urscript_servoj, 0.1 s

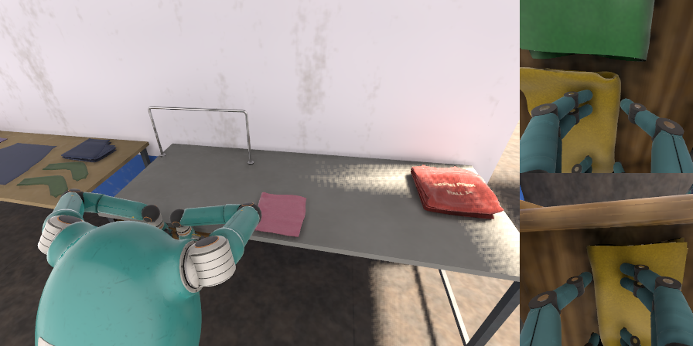R joints 90 23 -83 100 60 -83 -81, 394 54 715, 13 1 -99, -99 0 -13, 39, tips 0 -29 145, 12 27 146, -12 27 146. L joints 75 64 -78 125 -123 76 83, 394 188 715, 12 2 -99, 99 0 12, 39, tips 0 29 145, 12 -27 147, -12 -27 146. Torso joints 416. Base. Camera -334 -500 1683, 80 23 -55, 24 -97 -6
servoj([1.5733, 0.4093, -1.4477, 1.7535, 1.0474, -1.4475, -1.4185]) # right
rq_move(175) # right
set_thumb([0.000, -0.029, 0.145]) # right
set_index([0.012, 0.027, 0.146]) # right
set_middle([-0.012, 0.027, 0.146]) # right
servoj([1.3176, 1.1213, -1.3560, 2.1762, -2.1410, 1.3189, 1.4445]) # left
rq_move(176) # left
set_thumb([0.000, 0.029, 0.145]) # left
set_index([0.012, -0.027, 0.147]) # left
set_middle([-0.012, -0.027, 0.146]) # left
set_torso([0.416])
set_base([0.000, 0.000, 0.0000])

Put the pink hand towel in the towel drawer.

servoj([1.5839, 0.4029, -1.4819, 1.7880, 0.9482, -1.4620, -1.3533]) # right
set_index([0.012, 0.028, 0.146]) # right
set_middle([-0.012, 0.028, 0.146]) # right
servoj([1.2930, 1.1294, -1.3615, 2.2178, -2.2737, 1.3152, 1.4990]) # left
rq_move(175) # left
set_index([0.012, -0.028, 0.146]) # left
set_middle([-0.012, -0.028, 0.146]) # left
